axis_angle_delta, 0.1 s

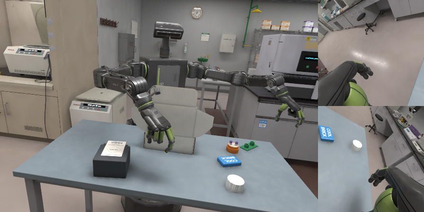R 644 -314 982, 0 0 -100, 88 48 0, 68, tips 15 5 124, 24 89 125, 6 88 125, -10 40 66, -22 39 60. L 644 439 981, 0 -1 -100, -91 -41 0, 76, tips 15 -1 125, 24 -92 125, 6 -92 125, -10 -40 66, -21 -39 59. Base. Camera 1216 -614 1342, -85 43 -31, 43 90 7

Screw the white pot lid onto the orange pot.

right position: 0.0 0.0 0.0; rotation: 0.96 -0.29 -0.06 0.1; gripper: 6.9; thumb: 0.0 0.0 0.0; index: 0.0 0.0 0.0; middle: 0.0 0.1 0.0; ring: 0.0 0.0 0.0; little: 0.0 0.0 0.0
left position: 0.0 0.0 0.0; rotation: 0.91 0.40 0.02 0.1; thumb: 0.0 0.0 0.0; index: 0.0 0.0 0.0; middle: 0.0 0.1 0.1; ring: 0.0 0.0 -0.1; little: 0.0 0.0 0.0
base: 0.1 0.2 -4.4
